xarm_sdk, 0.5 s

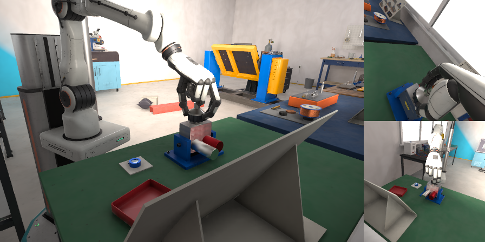R 621 43 160, 0 -1 -100, 99 16 0, 47, tips 23 32 176, 34 100 178, 9 101 178, -14 61 80, -31 59 72. Camera 927 -580 381, -47 81 -34, 86 51 3
arm.set_servo_cartesian([621.4, 43.1, 160.4, 179.8, 0.4, 99.4])
arm.set_gripper_position(293)
arm.move_thumb(22.9, 31.9, 176.4)
arm.move_index(34.3, 99.7, 178.1)
arm.move_middle(9.3, 100.5, 178.1)
arm.move_ring(-14.4, 60.9, 79.7)
arm.move_little(-31.2, 59.1, 72.2)

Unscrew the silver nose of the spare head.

arm.set_servo_cartesian([620.9, 42.3, 159.5, 179.9, -0.2, 128.9])
arm.set_gripper_position(201)
arm.move_thumb(23.3, 63.1, 168.4)
arm.move_index(31.7, 83.3, 174.3)
arm.move_middle(8.6, 84.2, 172.6)
arm.move_ring(-14.8, 61.0, 79.6)
arm.move_little(-30.6, 59.0, 72.3)
